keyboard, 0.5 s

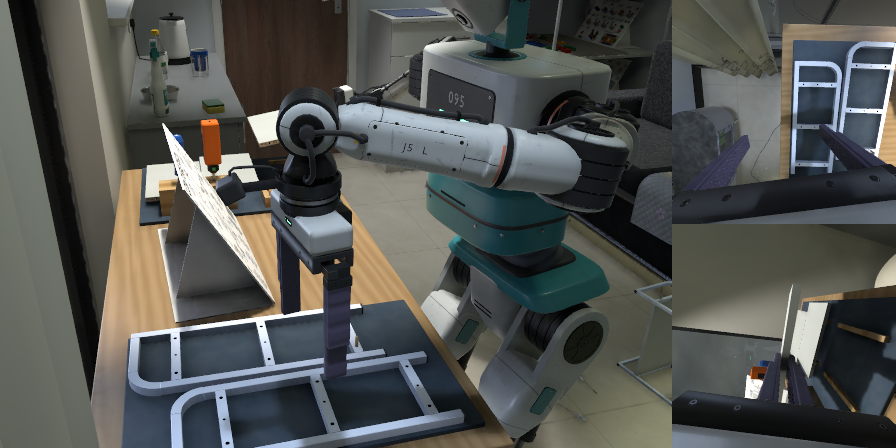R -103 514 1774, -93 15 -34, 14 99 5, 12. L -28 440 623, 0 100 0, -41 0 91, 128. Base. Camera 675, 0 43 90, 100 0 0

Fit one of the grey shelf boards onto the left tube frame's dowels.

R> r27 x12 L> r28
